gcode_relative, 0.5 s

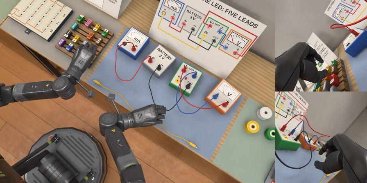R 561 -273 909, 53 -38 -76, 63 -42 65, 9, tips 15 30 125, 15 65 126, 7 43 74, -10 40 66, -21 39 60. L 573 115 907, 59 38 -71, -77 1 -64, 10, tips 15 -29 124, 15 -64 126, 6 -43 74, -10 -40 66, -21 -39 60. Base. Camera 373 -333 1873, 19 18 -96, 66 -75 -1

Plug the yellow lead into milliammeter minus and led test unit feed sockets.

T1 G91 G1 X-8.7 Y-60.3 Z-10.7 A-14.2 B12.0 C5.7 S8.7
T2 G91 G1 X-13.0 Y-10.7 Z-11.7 A10.8 B9.6 C5.7 S9.7
